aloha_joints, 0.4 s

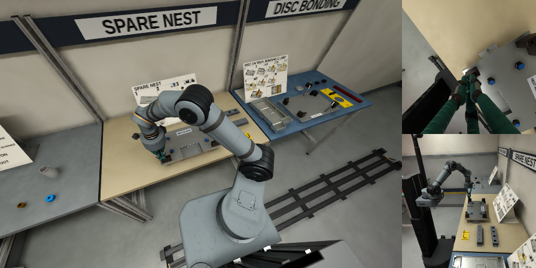R joints 40 -93 43 86 -16 60 113, 437 238 106, 0 0 -100, 97 25 0, 7. Torso joints 816. Base. Head -17 52. Camera 13 147 783, 59 -18 -78, -29 -96 0
[0.704, -1.629, 0.750, 1.494, -0.286, 1.046, 1.964, 0.06, 0.816, 0.000, 0.000, 0.000, -0.291, 0.901]

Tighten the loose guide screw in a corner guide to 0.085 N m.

[0.693, -1.618, 0.744, 1.506, -0.283, 1.038, 1.970, 0.00, 0.816, 0.000, 0.000, 0.000, -0.291, 0.901]
